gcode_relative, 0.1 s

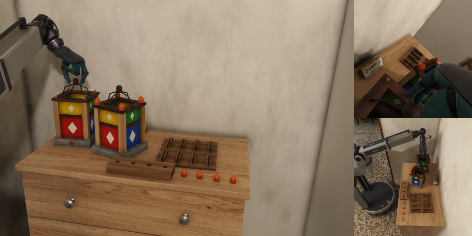R 747 -169 1199, 0 0 -100, -15 -99 0, 36, tips 15 22 122, 23 73 123, 6 73 123, -8 29 71, -18 31 64. Base. Camera -540 -489 1492, 94 -6 -33, -5 -100 3

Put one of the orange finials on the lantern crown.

G91 G1 X0.1 Y0.0 Z7.9 A0.0 B0.0 C0.0 S38.1
M100 (thumb) 0.0 -3.3 0.0
M100 (index) -1.0 2.7 0.0
M100 (middle) 0.0 3.7 0.0
